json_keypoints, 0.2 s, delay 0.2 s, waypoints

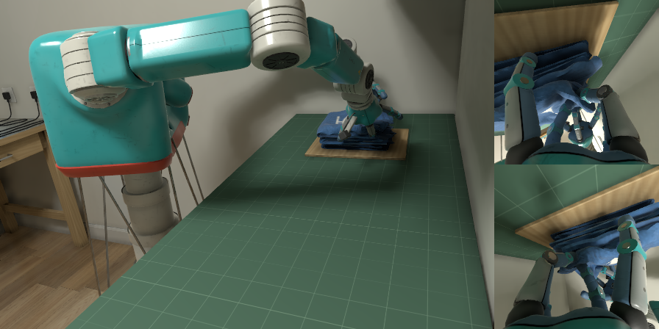R 609 3 77, 34 57 -74, -7 80 59, 0, tips 0 -8 121, 78 0 121, 0 6 121, -78 0 121. L 657 135 86, 16 -66 -73, 96 28 -4, 0, tips 0 8 119, 75 0 122, 0 -6 119, -75 0 122. Base. Camera 305 -949 393, -2 93 -37, 99 -2 -11
{"right": {"points": [567.6, -66.2, 165.6, 609.6, -5.3, 70.6, 608.2, 10.9, 82.5], "thumb": [0.0, -8.0, 121.0], "index": [77.9, 0.0, 121.3], "middle": [0.0, 5.5, 121.1], "ring": [-77.9, 0.0, 121.3]}, "left": {"points": [637.3, 214.4, 173.6, 666.4, 137.8, 85.4, 646.8, 132.1, 86.2], "thumb": [0.0, 7.8, 119.3], "index": [74.8, 0.0, 121.8], "middle": [0.0, -6.1, 118.9], "ring": [-75.0, 0.0, 121.8]}, "base": [0.0, 0.0, 0.000]}

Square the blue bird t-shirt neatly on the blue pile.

{"right": {"points": [567.3, -66.3, 165.7, 609.5, -5.3, 70.9, 608.0, 10.8, 82.7], "thumb": [0.0, 19.0, 97.6], "index": [78.2, 0.0, 121.1], "middle": [0.0, -30.8, 81.2], "ring": [-78.4, 0.0, 121.0]}, "left": {"points": [643.2, 219.9, 167.2, 670.2, 143.9, 77.8, 651.9, 136.6, 80.7], "thumb": [0.0, -15.8, 99.5], "index": [74.3, 0.0, 122.0], "middle": [0.0, 26.0, 86.0], "ring": [-75.8, 0.0, 121.7]}, "base": [0.3, 0.0, 0.000]}
